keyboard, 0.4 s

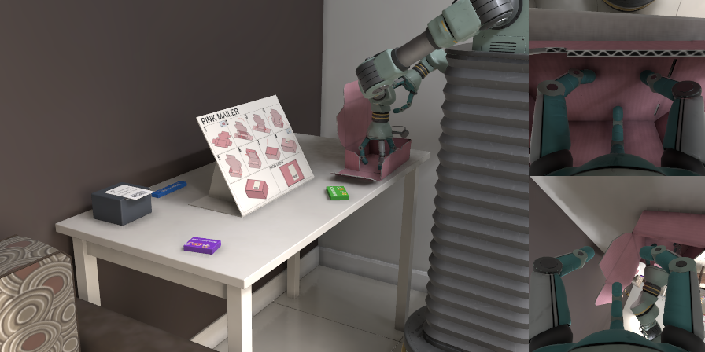R 465 421 2286, -73 64 -22, 32 5 -94, 73, tips 0 -45 146, 39 22 147, -38 22 147. L 395 597 2059, 0 100 0, 0 0 -100, 72, tips 0 45 146, 38 -20 146, -39 -20 146. Base. Camera 1373, 0 30 95, 100 0 0

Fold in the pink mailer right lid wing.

R> a39 f3 s1 k1 e1 L> a1 f1 z4 index 1 -2 0 middle 0 -2 1
